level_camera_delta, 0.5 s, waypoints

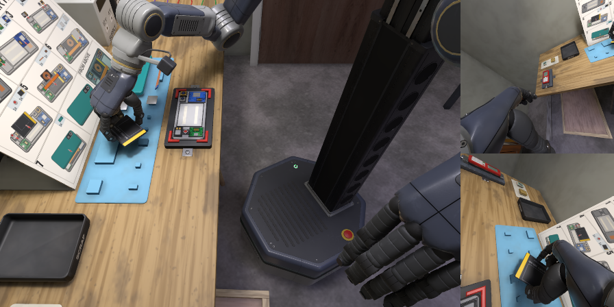R -237 518 450, 0 100 0, -69 0 -72, 35, tips 15 13 124, 15 80 125, 6 45 63, -10 42 56, -22 42 51. L 167 304 117, 0 100 0, 89 0 45, 96, tips 15 12 123, 21 -106 124, 4 -106 125, -13 -107 122, -28 -104 102. Base. Camera 1420, -1 81 59, 100 1 0

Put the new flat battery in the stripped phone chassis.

R544497525500416499485t500515498i502485498m500500500r500500500l501499501 L500500500500500500500 B500500500
